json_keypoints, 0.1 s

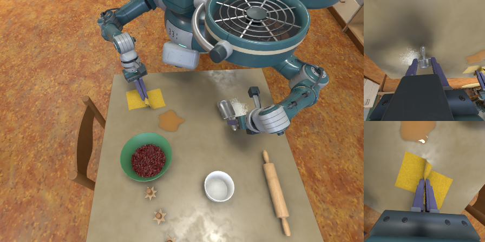R 319 -29 600, 8 30 -95, 97 -26 0, 3. L 191 330 647, -28 -41 -87, 83 -56 0, 36. Camera 580 422 1249, -37 -34 -86, -67 74 0
{"right": {"points": [308.5, -65.2, 714.4, 307.4, -26.4, 600.2, 330.0, -32.5, 600.3]}, "left": {"points": [224.2, 379.7, 750.8, 214.4, 314.4, 646.8, 168.0, 345.6, 646.6]}}

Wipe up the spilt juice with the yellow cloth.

{"right": {"points": [308.3, -62.8, 711.5, 305.6, -23.8, 597.3, 330.8, -30.7, 597.3]}, "left": {"points": [224.2, 380.0, 751.0, 214.3, 314.6, 647.0, 168.0, 345.9, 646.8]}}
